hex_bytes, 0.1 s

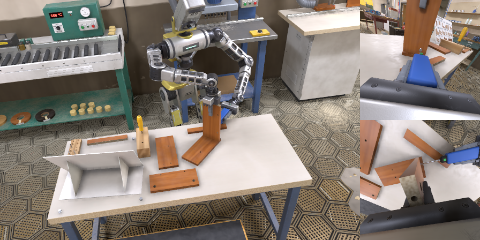R 112 995 1324, 0 100 -2, 60 2 80, 16. L 186 1141 1467, -59 11 -80, -80 1 60, 42. Base. Camera 1194, -4 62 79, 100 7 0

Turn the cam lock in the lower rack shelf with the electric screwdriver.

800800800800800800FFF804800805800800800B61800800800
